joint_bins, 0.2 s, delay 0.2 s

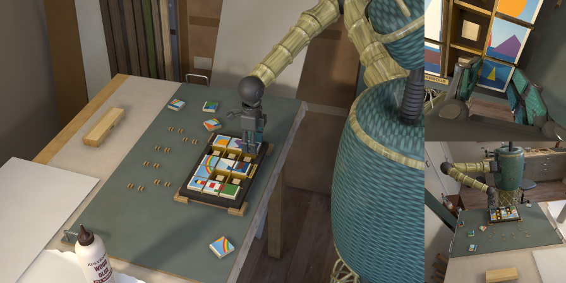R joints 121 63 47 134 -90 -70 65, 525 -276 983, 0 0 -100, 1 -100 0, 58. Torso joints 716. Base. Camera 86 961 2073, 34 -70 -63, -92 -38 -8

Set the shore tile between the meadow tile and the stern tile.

129 129 128 128 129 127 127 127 128 128 128 128
